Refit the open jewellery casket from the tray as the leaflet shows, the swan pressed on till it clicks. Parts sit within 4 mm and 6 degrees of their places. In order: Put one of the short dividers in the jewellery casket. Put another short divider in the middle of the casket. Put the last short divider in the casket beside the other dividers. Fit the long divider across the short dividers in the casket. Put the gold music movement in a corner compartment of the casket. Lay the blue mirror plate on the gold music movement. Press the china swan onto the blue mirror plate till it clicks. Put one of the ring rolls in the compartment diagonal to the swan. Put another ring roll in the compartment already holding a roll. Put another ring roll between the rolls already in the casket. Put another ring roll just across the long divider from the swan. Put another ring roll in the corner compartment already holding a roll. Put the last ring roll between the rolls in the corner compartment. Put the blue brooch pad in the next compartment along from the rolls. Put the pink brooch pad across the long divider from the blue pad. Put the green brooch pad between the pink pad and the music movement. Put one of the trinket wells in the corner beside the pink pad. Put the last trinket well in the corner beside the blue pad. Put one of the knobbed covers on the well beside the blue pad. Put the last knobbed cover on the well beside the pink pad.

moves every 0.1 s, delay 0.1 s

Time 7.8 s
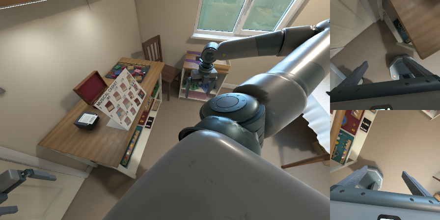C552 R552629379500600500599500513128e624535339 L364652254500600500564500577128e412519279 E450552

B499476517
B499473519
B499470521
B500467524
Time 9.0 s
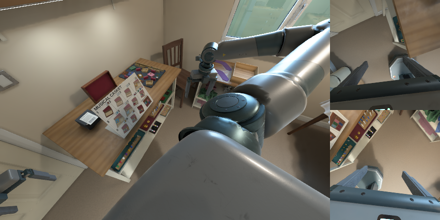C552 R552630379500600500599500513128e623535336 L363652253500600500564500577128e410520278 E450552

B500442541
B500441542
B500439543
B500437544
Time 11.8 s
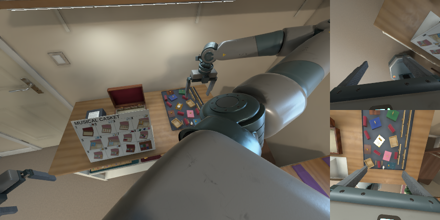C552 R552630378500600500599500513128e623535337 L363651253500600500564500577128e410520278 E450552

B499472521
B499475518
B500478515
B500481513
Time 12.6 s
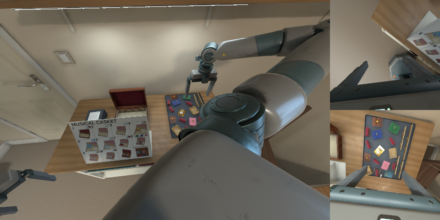C552 R552630378500600500599500513128e623535339 L363651253500600500564500577128e411519278 E450552

hold
hold
hold
hold
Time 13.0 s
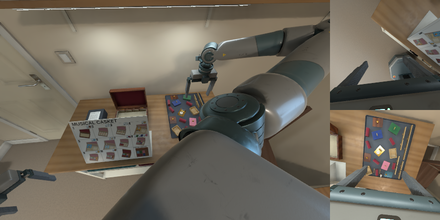C552 R552629378500600500599500513128e623535340 L363652253500600500564500577128e411520279 E450552

hold
hold
hold
R504505507500500500492
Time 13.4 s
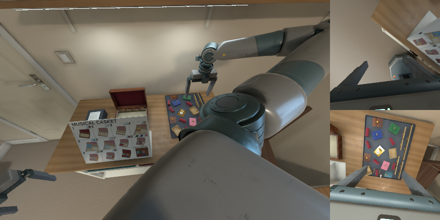C552 R552630378500600500599500513128e623535340 L363651253500600500564500577128e411519279 E450552

R508512518500500500474
R515523535
R520532548500500500481
R525539557
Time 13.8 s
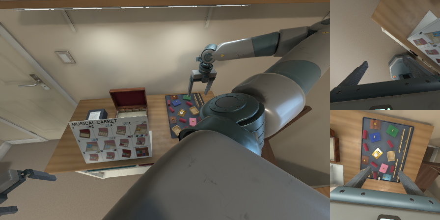C552 R555635386500600499599500513088e622536342 L363652253500600500564500577128e412520279 E450552

R527542561501501500482
R527544562
R527546561502501500479
R525552557
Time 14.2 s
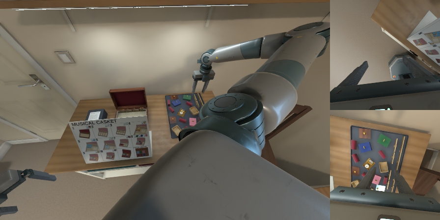C552 R564650407500600499599500512050e616542350 L363651253500600500564500577128e411519278 E450552

R522557551502500500482
R517560540
R512559528502500499494
R508548515
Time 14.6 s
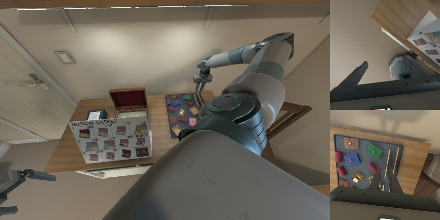C552 R571670424499600499599501512020e607552361 L363651253500600500564500577128e411519278 E450552

R504535506
R502519501
hold
hold
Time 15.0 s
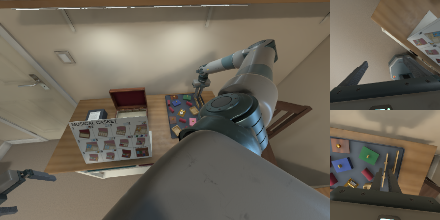C552 R573681426500600500599500512020e600559366 L363651253500600500564500577128e411519278 E450552

hold
R499499499
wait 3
R500497498
hold
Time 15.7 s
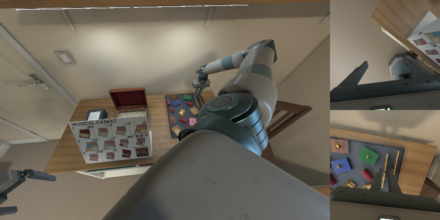C552 R573682427500600500599500512020e600560366 L363651253500600500564500577128e411519278 E450552

R500497498
hold
hold
R500505499
R501512499500501500500
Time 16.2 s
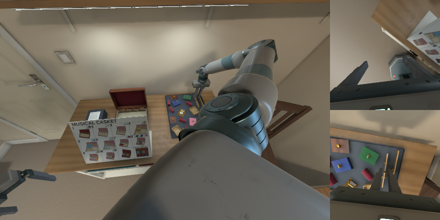C552 R572681426500600500599500512020e600560366 L363651253500600500564500577128e411519278 E450552

R501518499
R500519499
R500518499
R500516498
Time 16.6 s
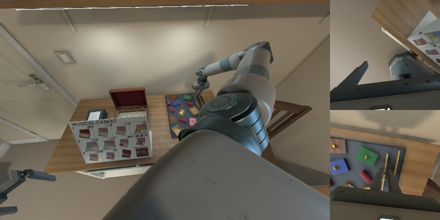C552 R573688427500600500599500511020e597563368 L363651253500600500564500577128e411519278 E450552

R501510498
R500505499
hold
hold
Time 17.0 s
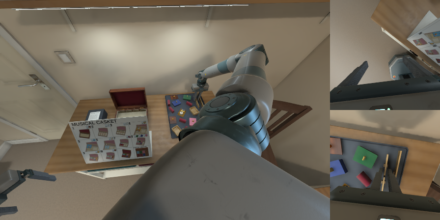C552 R573691427500600500599500511020e596565368 L363651253500600500564500577128e411519278 E450552

hold
R500498498500500500480
hold
hold
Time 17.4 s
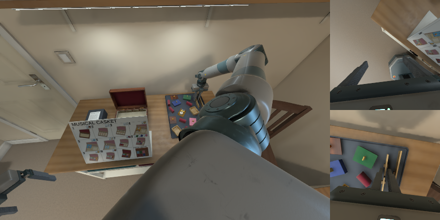C552 R573692427500600500599500511005e596565369 L363651253500600500564500577128e411519278 E450552

hold
hold
hold
R500488499
R499478498
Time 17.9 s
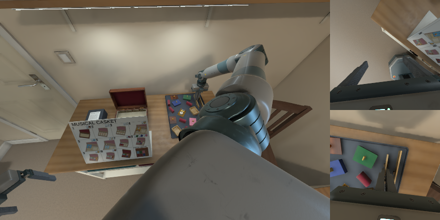C552 R573692426500600500599500511004e596565368 L363651253500600500564500577128e411519278 E450552

R491467490
R482464480
R467471465
R456481453
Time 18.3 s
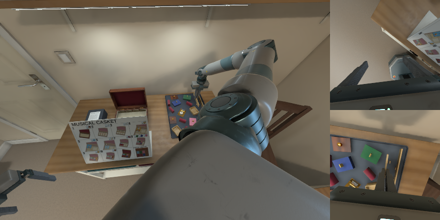C552 R569682423500600500599499511004e600560366 L363651253500600500564500577128e411519278 E450552

R447490446
R444495443
R443497442
R442497442
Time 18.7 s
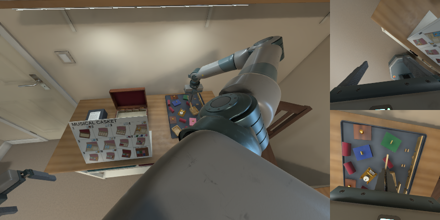C552 R551678405501600501599499511004e603556364 L363652253500600500564500577128e412519278 E450552

R440497445
R437497450499501501500
R433497456e468526520
R429497462e459529523
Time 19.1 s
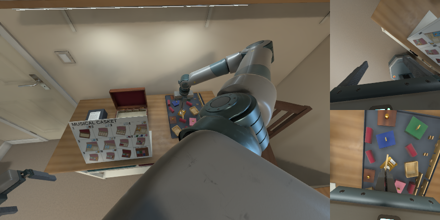C552 R530678387500600500599500510004e599560367 L363651253500600500564500577128e412519279 E450552

R425496471e451530525
R424496477e443531525
R422497485e438529524
R421497492e433529521
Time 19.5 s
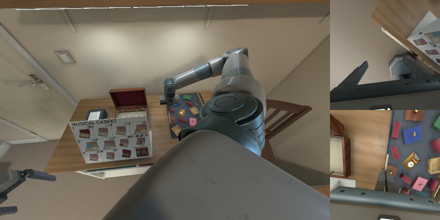C552 R505677378500600499600500510004e584570375 L363651253500600500564500577128e412519278 E450552

R420497498e430526518
R420496500
R420496501
R421497502
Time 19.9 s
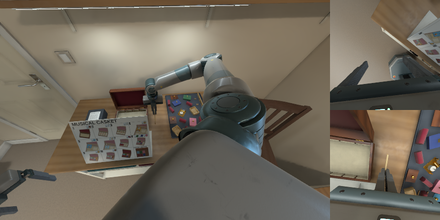C552 R478676377500600499600500510004e561579382 L364652253500600500564500577128e412519278 E450552

R427499502
R435502502
R454507501
R473510500
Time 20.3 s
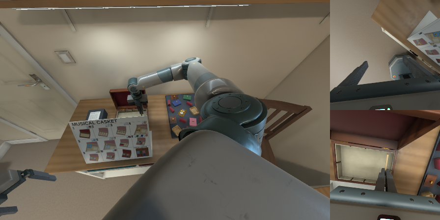C552 R454677378501600499600500510004e538585383 L364652253500600500564500577128e413519278 E450552

R488509500
hold
hold
hold
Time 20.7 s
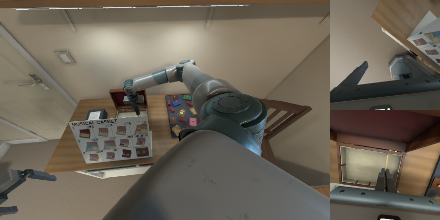C552 R449680379500600499600500510004e531588382 L364651253500600500564500577128e413519278 E450552

hold
R500499499501501500500
R500499500
hold
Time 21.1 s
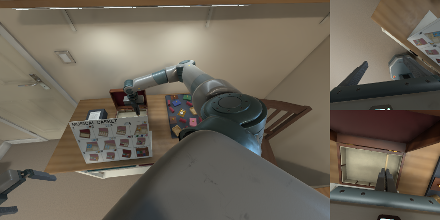C552 R449680379500600500600500509004e531588382 L364651253500600500564500577128e413519278 E450552

R500500499500500499500
R500502499
R500504499
R500505499
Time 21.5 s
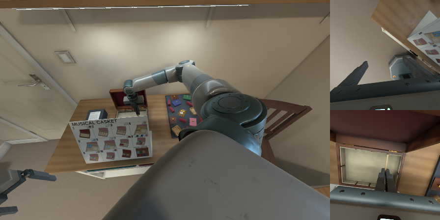C552 R449681379501600500600499509004e530588382 L364651253500600500564500577128e413519278 E450552

R500505499
R500505499
R500505498
hold
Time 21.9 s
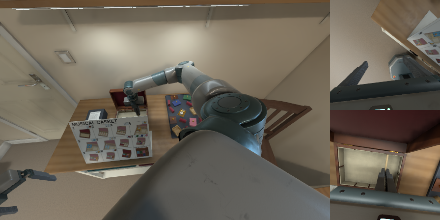C552 R449683379501600500600499509004e529589381 L364651253500600500564500577128e413519278 E450552

hold
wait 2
R501501499
R501502499
R501502499
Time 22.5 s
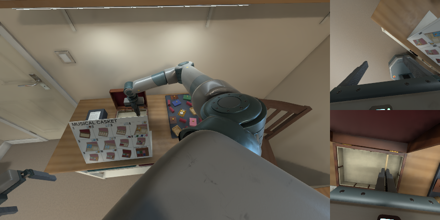C552 R448684379501600500600499509004e529590381 L364651253500600500564500577128e413519278 E450552

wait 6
R501499499
hold
hold
R501500499
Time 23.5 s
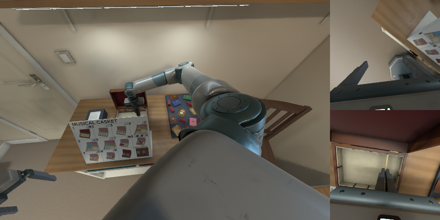C552 R449685379500600500600500510004e529590381 L364651253500600500564500577128e413519278 E450552

R501502499
R501504499
R501505498
R501506498
R501506498
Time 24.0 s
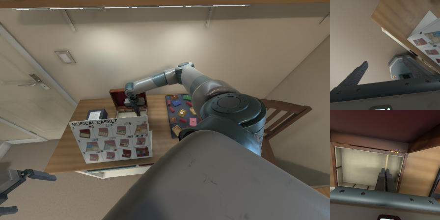C552 R449686379500600500600500509004e529591381 L364651253500600500564500577128e413519278 E450552

R501506499
R501506499
R501506499
R501505499
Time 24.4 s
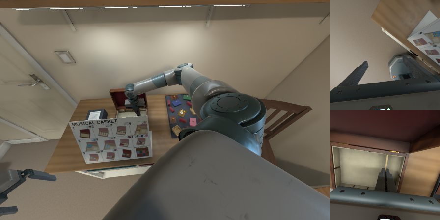C552 R449688379500600500600500509004e529592380 L364651253500600500564500577128e413519278 E450552

R501504499
hold
hold
hold
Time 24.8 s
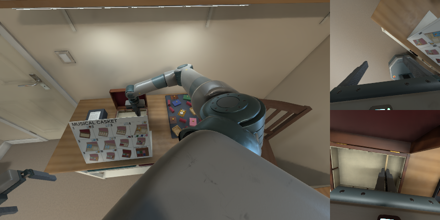C552 R449690379500600500600500509004e529593380 L364651253500600500564500577128e413519278 E450552

hold
R501499499500500500510
hold
hold
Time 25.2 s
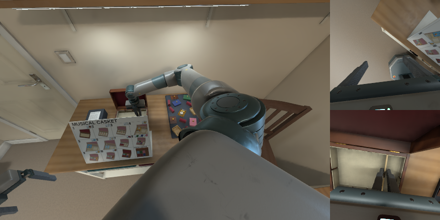C552 R449690379500600500600500509014e529593380 L364651253500600500564500577128e413519278 E450552

hold
R499493498
R500483498
R505474498
R515469498
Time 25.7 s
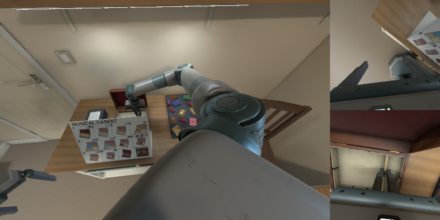C552 R449689379500600500600500509014e529592380 L364651253500600500564500577128e413519278 E450552

R533473497
R554482496
R570491494
R578496493
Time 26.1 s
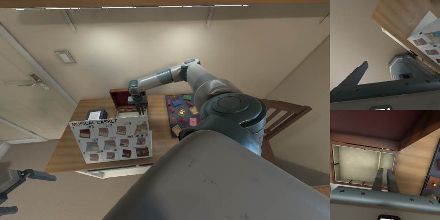C552 R458680379500600500600500509014e540587383 L364652253500600500564500577128e413519278 E450552

R580498493
R580499492
R580500492500500500503
R580499493
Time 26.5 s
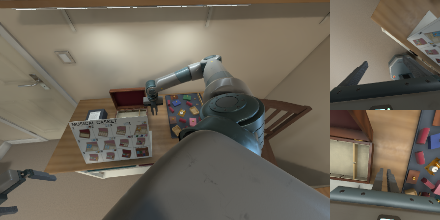C552 R485679377500600500600500509014e564580381 L364651253500600500564500577128e412519278 E450552

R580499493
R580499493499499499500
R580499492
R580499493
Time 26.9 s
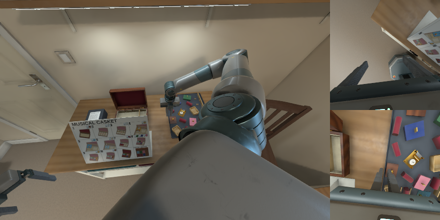C552 R512679375500600500600500510017e587570374 L364651253500600500564500577128e412519278 E450552

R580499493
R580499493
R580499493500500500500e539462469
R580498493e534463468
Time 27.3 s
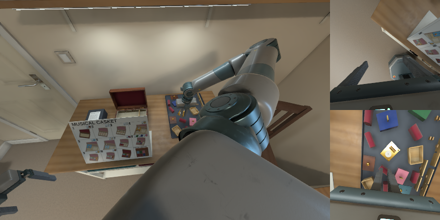C552 R543680373500600500599500510017e607553361 L363651253500600500564500577128e412519278 E450552

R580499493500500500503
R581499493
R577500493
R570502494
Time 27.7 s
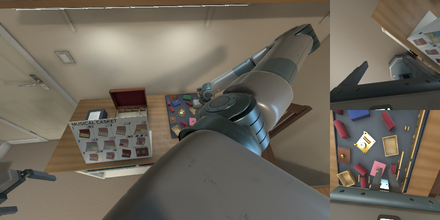C552 R567680371500600500599500511020e614543353 L363651253500600500564500577128e411519279 E450552

R556506495
R538510497
R521510498
R509506498500499500500
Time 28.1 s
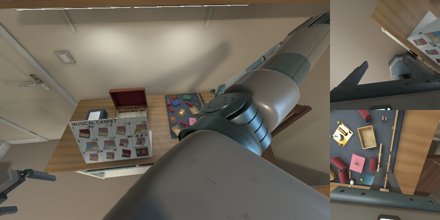C552 R587682370500600500599500511020e616537349 L363651253500600500564500577128e411519279 E450552

R503502498
hold
hold
hold
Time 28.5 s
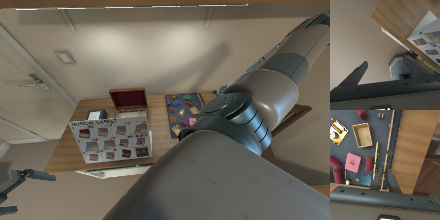C552 R590684370500600499599500511020e616537350 L363651253500600500564500577128e411519278 E450552

hold
R499499499
hold
hold
R499499499
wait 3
R500508498501500499500
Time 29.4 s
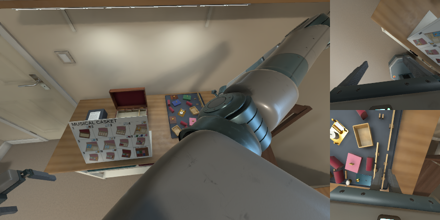C552 R589684370500600500599500511020e616538350 L363651253500600500564500577128e411519279 E450552

R500516498
R499521498
R500519499
R500513498
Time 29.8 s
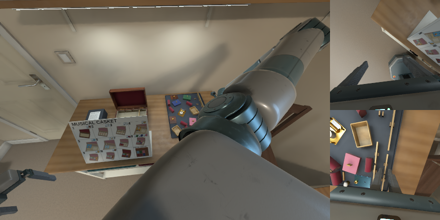C552 R589688370501600500599499511020e615541352 L363651253500600500564500577128e411519279 E450552

R501507498
R500502498
hold
hold
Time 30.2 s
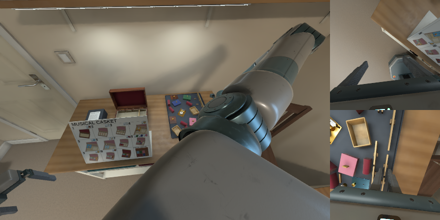C552 R589692370501600500599499511020e614544354 L363651253500600500564500577128e411519278 E450552

R500499499500500500480
hold
hold
hold
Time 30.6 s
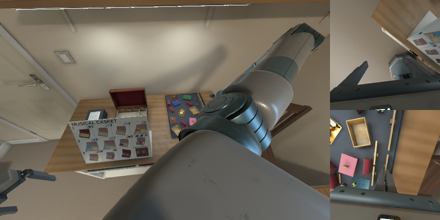C552 R589692370501600500599499511004e614544354 L363651253500600500564500577128e411519278 E450552

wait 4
R500499498
hold
hold
R500489498e505493494
R498478498e509486488
R488468499
